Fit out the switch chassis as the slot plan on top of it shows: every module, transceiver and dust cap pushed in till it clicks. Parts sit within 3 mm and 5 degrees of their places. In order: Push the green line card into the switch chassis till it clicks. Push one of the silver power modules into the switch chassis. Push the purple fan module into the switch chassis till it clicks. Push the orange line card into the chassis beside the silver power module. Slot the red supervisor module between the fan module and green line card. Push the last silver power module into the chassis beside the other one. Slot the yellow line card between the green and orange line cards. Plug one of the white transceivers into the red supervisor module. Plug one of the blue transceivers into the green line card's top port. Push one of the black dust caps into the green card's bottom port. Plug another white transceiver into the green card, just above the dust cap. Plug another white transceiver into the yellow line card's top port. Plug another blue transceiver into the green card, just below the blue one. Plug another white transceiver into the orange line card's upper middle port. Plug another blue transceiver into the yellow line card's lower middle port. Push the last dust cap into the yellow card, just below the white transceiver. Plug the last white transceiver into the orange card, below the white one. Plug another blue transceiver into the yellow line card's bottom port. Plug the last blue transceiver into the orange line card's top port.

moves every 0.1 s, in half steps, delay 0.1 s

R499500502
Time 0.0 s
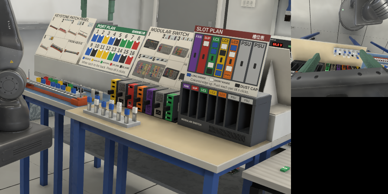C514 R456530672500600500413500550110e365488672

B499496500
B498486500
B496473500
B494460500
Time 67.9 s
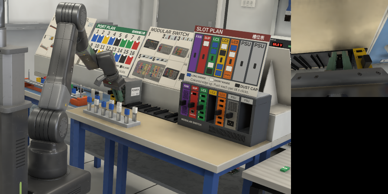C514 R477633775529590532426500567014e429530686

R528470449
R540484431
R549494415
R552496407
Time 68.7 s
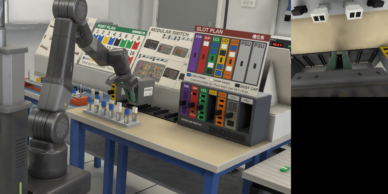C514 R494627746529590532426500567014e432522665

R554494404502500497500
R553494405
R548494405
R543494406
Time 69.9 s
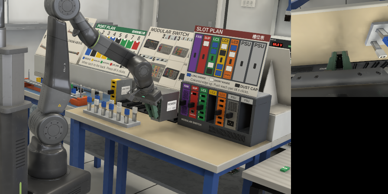C514 R518626684529590533426500567014e429518643

R577496427
R581496427
R580494429
R580494429
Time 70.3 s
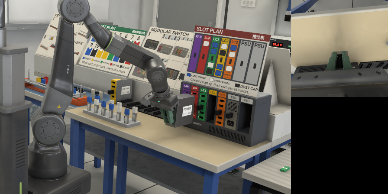C514 R533626668529590533426500567014e440520643

R580494429
R581496427
R580494429
R579494430
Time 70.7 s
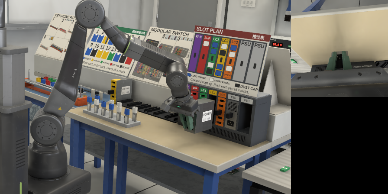C514 R551626653529590533426500567014e454524641

R577494434
R573494439
R572494462
R569494487
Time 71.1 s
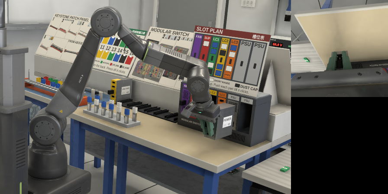C514 R568625638529590533426500567014e469530636

R552496509
R534494518
R514494515
hold
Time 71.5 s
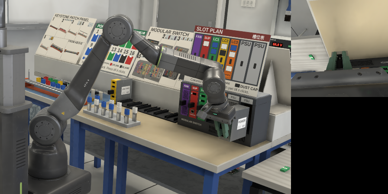C514 R580625638529590532426500567014e478535636

R497494501
hold
R497494501504500498500
hold
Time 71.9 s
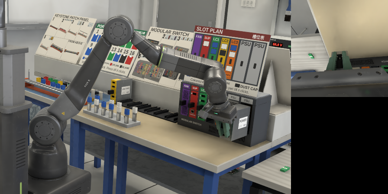C514 R580625639529590532426500567014e478536636

R501496503503500495500
R506496509
R509494516
R510494517504500498500
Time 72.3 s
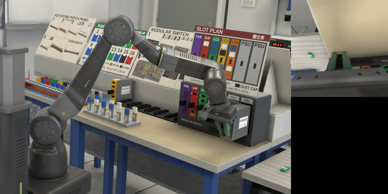C514 R581625640530589533426500567014e479536636

R513496516
R514496515
R515494517
R517494521
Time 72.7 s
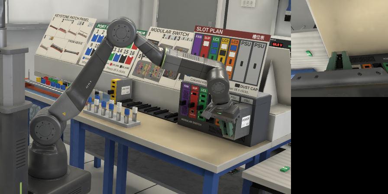C514 R584625644530589534426500567014e481537638

R525496527
R533496537
R539494546
R544494552
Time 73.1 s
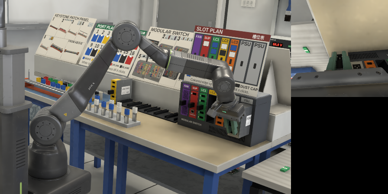C514 R591626651530589534426500567014e485540640

R545494550
R540494544
R531494533
R519494522
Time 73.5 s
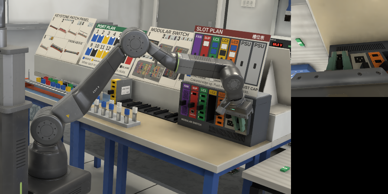C514 R600625661530589534426500567014e492546645

R513494513
R511494512
R510496510
hold
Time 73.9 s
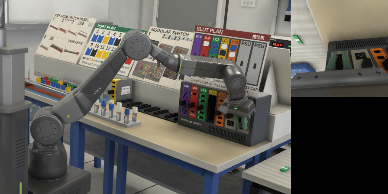C514 R602625663530589534426500567014e494549647

R510496507
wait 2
R505496503
R503498499500500500514
R501498498
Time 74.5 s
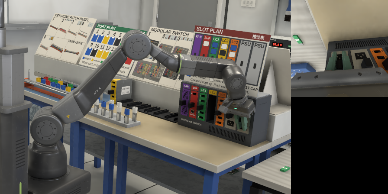C514 R602625663530589534426500567014e494549647

hold
hold
hold
hold
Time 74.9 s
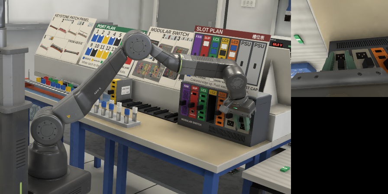C514 R603625663531589533426500567028e494549647

R494500501
R478498483
R460496463
R443492456
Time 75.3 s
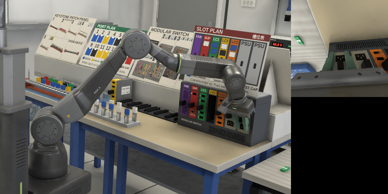C514 R600625661530589534426500567028e493548646

R435492468
R430492503
R428496538
R424496565
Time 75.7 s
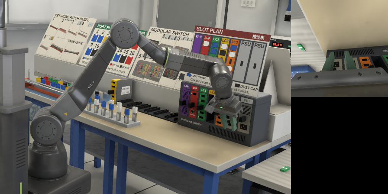C514 R587624658531589534426500567028e483539643

R420496574
R417496579
R417498579
R417496579
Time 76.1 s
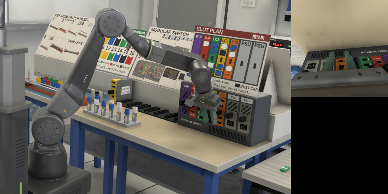C514 R570623674531589534426500567028e470531649

R417496579
R417496579
R418496577
R418496577
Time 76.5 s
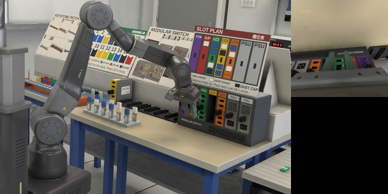C514 R552623691531589533426500567028e456526653

R417496579
R417496579
R417496579
R417498579
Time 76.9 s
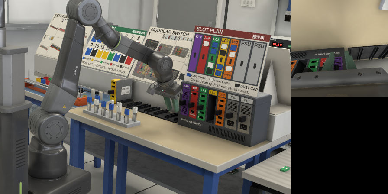C514 R535623707531589533426500567028e445523655

R417498579
R420498578
R420496578
R420496578
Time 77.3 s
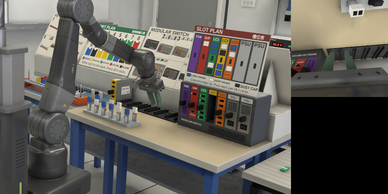C514 R518622724531589533426500567028e438521657

R417498579499500502500
R418498577
R418496577
R418496577
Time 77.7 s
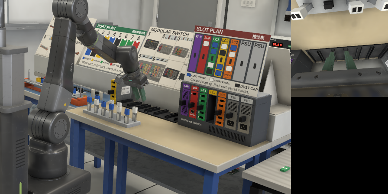C514 R500622741530590532426501568028e433521661

R420498578
R420498578
R420498578
R418496577
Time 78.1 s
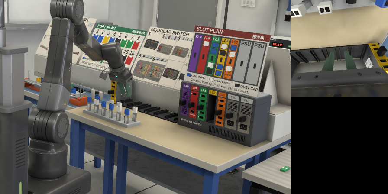C514 R483621758530590532426501568028e429522668

R418498577
R425498570
R437498561
R452496545
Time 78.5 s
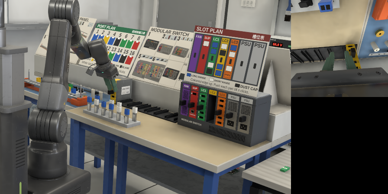C514 R467621774530590532426501568028e424525677

R468498529
R484498513
R495498504
hold
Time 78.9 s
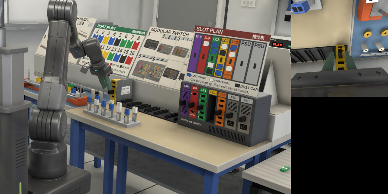C514 R461621780530590532426500568028e422527681

hold
R505518503
R510538510
R516552516
R516552516
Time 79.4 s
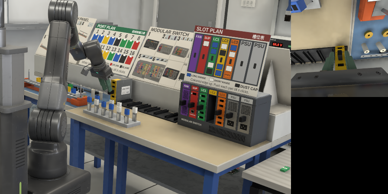C514 R462625781530590533426500568028e423528684

R515544513
R512532511
R510520510
R509510508
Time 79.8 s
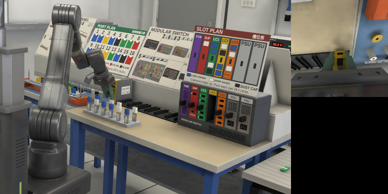C514 R465635785530590533426500567028e425532692

R507504505
hold
hold
R501498498500498500472
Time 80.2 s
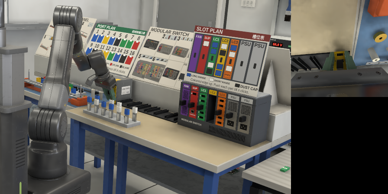C514 R466636786530590533426500567028e425534694

hold
R501498498500500500500
R499498497
hold
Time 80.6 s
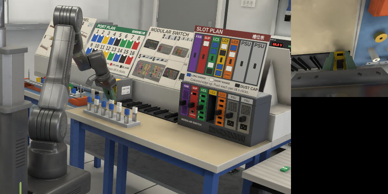C514 R466636786530590533426500567022e425534694

hold
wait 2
R499474497
R499454494
R505446486
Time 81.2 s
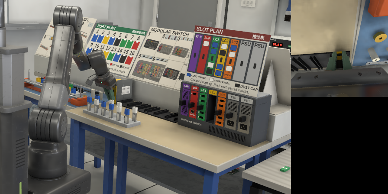C514 R466635786529590532426500567014e425533693

R514458473
R530474453
R543488433
R552496417
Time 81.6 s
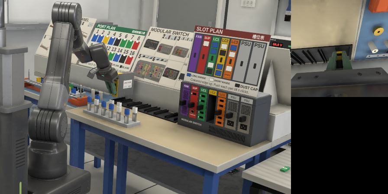C514 R469627781529590532426500567014e426529686

R556496410
R559496407
R559496407
R559496407
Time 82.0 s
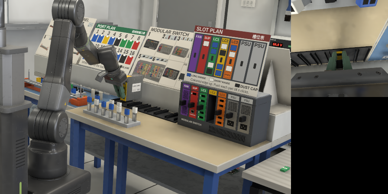C514 R481627762529590533426500567014e429524674

R559496407
R557496406
R556496407
R558496409
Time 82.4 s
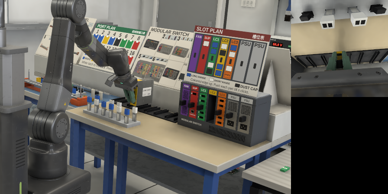C514 R494627743529590533426500567014e431521663

R558496409
R555496409
R552496410
R542496407
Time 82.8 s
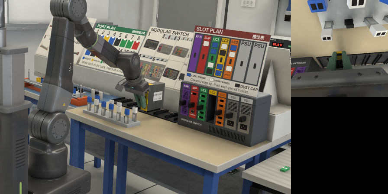C514 R506626723529590533426500567014e432520655

R531496405
R519494401
R513494400
R516496402501500498500
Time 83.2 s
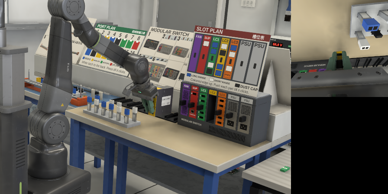C514 R513626703529590533426500567014e430519647

R527496407
R543496413
R557496420
R572496426
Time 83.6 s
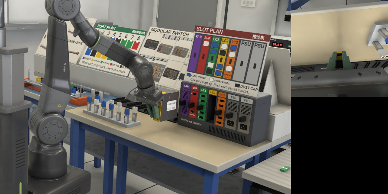C514 R519626683529590533426500567014e429518643

R579498430
R580496433
R576496443
R573496465
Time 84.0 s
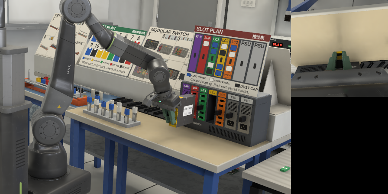C514 R535625668529590533425499567014e441520643

R570496490
R552496509
R534496518
R514496515
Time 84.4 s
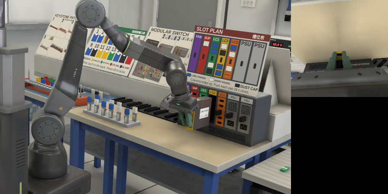C514 R550625664529590533426500567014e453523644

hold
hold
hold
hold
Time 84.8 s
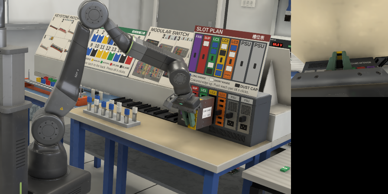C514 R552625665529590533426500567014e454524645

hold
R496496502
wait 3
R503496507502500497500
R510496514
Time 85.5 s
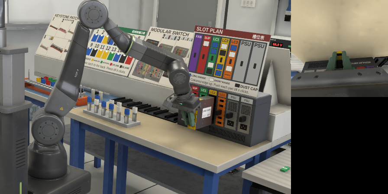C514 R551625666529590533426500567014e454524645

R513496516502500497500
R511496515
R510496517
R512496518
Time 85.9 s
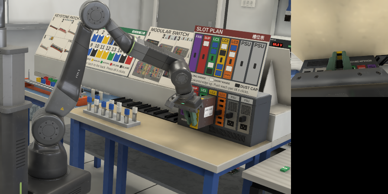C514 R554625669531589533426500567014e456525646

R517496521
R520496524
R527496531
R537496542
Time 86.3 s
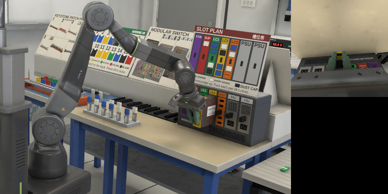C514 R558625673530589533426500567014e459526648

R543498551
R546496553
R541496547
R533496540
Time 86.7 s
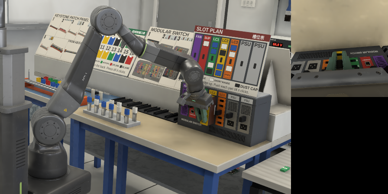C514 R567625683530589533426500567014e467530653

R522496527
R515494517
R511494512
R509496511
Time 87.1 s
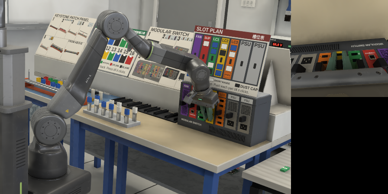C514 R573625690530589533426500567014e471533656

R508494510
R508494510
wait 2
R504494505
R501496503500500500516
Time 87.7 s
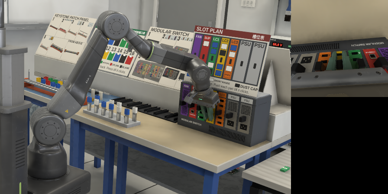C514 R573625690530589533426500567014e472534657

R499496502
hold
hold
hold
